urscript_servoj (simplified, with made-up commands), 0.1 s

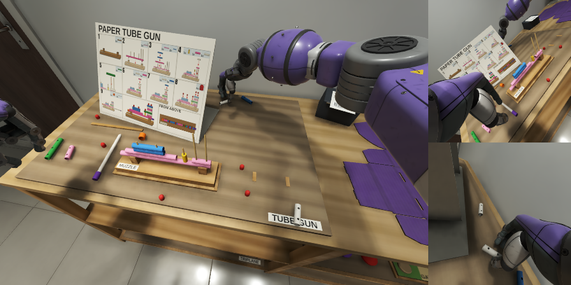R joints 119 32 -105 53 92 -40 12, 728 -220 39, 0 0 -100, 97 23 0, 27, tips 15 25 125, 23 67 125, 6 68 125, -10 40 66. L joints 6 102 32 122 109 -54 -9, 440 256 192, 0 0 -100, -71 71 1, 11, tips 15 -28 125, 15 -66 126, 7 -43 74, -10 -40 66. Torso joints 372. Base. Head -15 49. Camera 179 -20 428, 63 -17 -75, -26 -97 0
right: servoj([2.0750, 0.5500, -1.8378, 0.9271, 1.5994, -0.6920, 0.2011])
right: rq_move(183)
right: set_thumb([0.015, 0.025, 0.125])
right: set_index([0.023, 0.067, 0.125])
right: set_middle([0.006, 0.068, 0.125])
right: set_ring([-0.010, 0.040, 0.066])
left: servoj([0.1124, 1.7871, 0.5639, 2.1304, 1.8959, -0.9420, -0.1505])
left: rq_move(225)
left: set_thumb([0.015, -0.028, 0.125])
left: set_index([0.015, -0.066, 0.126])
left: set_middle([0.007, -0.043, 0.074])
left: set_ring([-0.010, -0.040, 0.066])
set_torso([0.372])
set_base([0.000, 0.000, 0.0000])
set_head([-0.2632, 0.8553])

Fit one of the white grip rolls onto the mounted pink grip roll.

right: servoj([2.0622, 0.5461, -1.8349, 0.9190, 1.5964, -0.6831, 0.1985])
right: rq_move(182)
right: set_thumb([0.015, 0.026, 0.125])
left: rq_move(224)
left: set_thumb([0.015, -0.027, 0.125])
set_base([0.000, 0.000, -0.0001])
set_head([-0.2616, 0.8542])
